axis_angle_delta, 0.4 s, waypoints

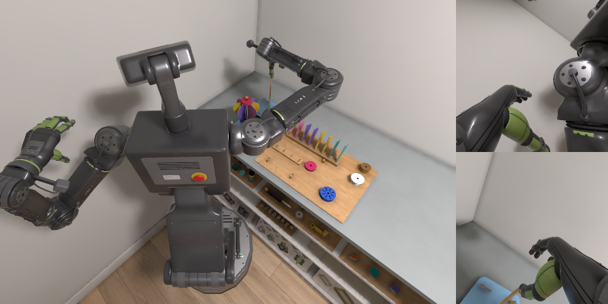R 565 -372 232, 15 -11 -98, 73 -66 18, 63, tips 15 8 124, 24 86 125, 6 86 125, -9 40 66, -21 39 60. L 9 343 373, 69 14 -71, -73 17 -66, 96, tips 15 12 123, 21 -106 124, 4 -106 125, -13 -107 122, -28 -104 102. Base. Camera -441 -162 879, 61 3 -79, 0 -100 -4

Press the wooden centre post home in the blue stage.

right position: -0.1 -0.1 -0.1; rotation: -0.25 0.51 0.82 0.9; gripper: 6.5; thumb: 0.0 -0.2 0.1; index: 0.0 0.0 0.0; middle: 0.0 0.0 0.0; ring: 0.0 0.0 0.0; little: 0.0 0.0 0.0
left position: 0.0 -0.1 0.0; rotation: 0.44 0.79 -0.43 0.6
base: 0.0 0.0 0.0
